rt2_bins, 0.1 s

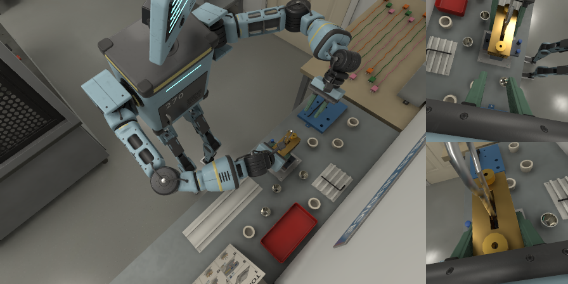R 524 130 135, 0 79 -62, 100 -1 -1, 58. L 525 288 247, 0 -51 -86, -100 0 0, 34. Base. Camera 726 -322 1086, -40 27 -88, 68 72 -9

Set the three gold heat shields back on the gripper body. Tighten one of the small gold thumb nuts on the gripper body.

0 128 128 127 128 128 128 144 128 128 128 128 128 128 176 128 128 128
